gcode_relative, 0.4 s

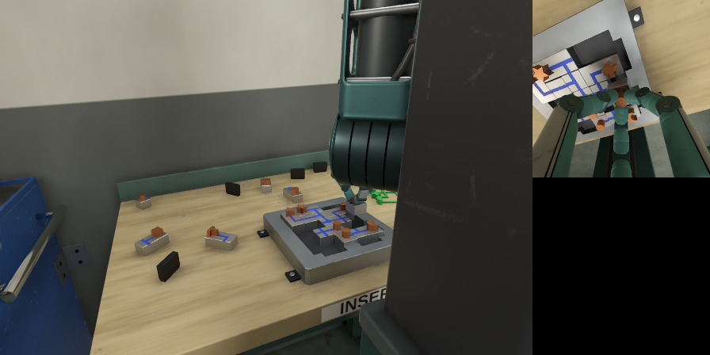R 291 -114 96, 1 0 -100, -74 -68 -1, 10, tips 0 -13 152, 11 6 152, -11 7 152. Base. Camera -216 226 366, 90 -25 -36, -28 -96 -5

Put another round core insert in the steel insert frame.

G91 G1 X0.4 Y0.8 Z-11.8 A0.0 B0.0 C0.0 S9.6
M100 (middle) 0.0 0.0 1.0
